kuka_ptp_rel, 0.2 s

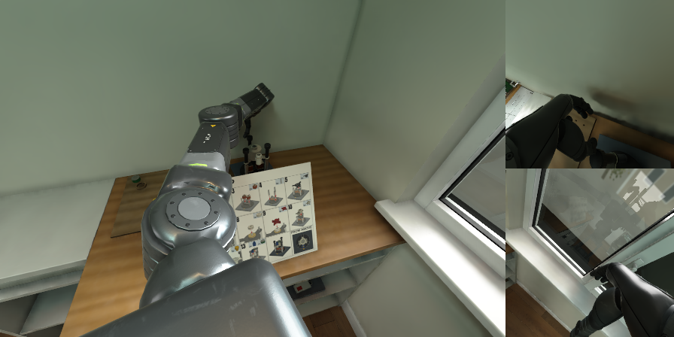R joints 107 49 -65 108 -100 103 -125, 440 -210 1309, 0 0 -100, 100 0 0, 96, tips 15 -12 123, 21 106 124, 4 106 125, -13 107 122, -28 104 102. L joints 73 69 -73 32 49 -88 94, 308 817 1010, 0 0 -100, 64 -77 0, 45, tips 8 -24 122, 24 -84 126, 6 -85 125, -10 -40 66, -21 -39 60. Torso joints 383. Base. Head 65 41. Camera 25 79 1484, 32 69 -65, 91 -42 0

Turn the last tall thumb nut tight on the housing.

R: PTP_REL {A1 -0.06, A2 0.12, A3 0.02, A4 -0.03, A5 0.00, A6 -0.07, A7 -0.13}
L: PTP_REL {A1 -2.26, A2 3.91, A3 0.55, A4 9.13, A5 1.48, A6 -2.90, A7 4.33}
L: GRIP(60.1)
L: SET_thumb({thumb_x 4.8, thumb_y 3.7, thumb_z 0.2})
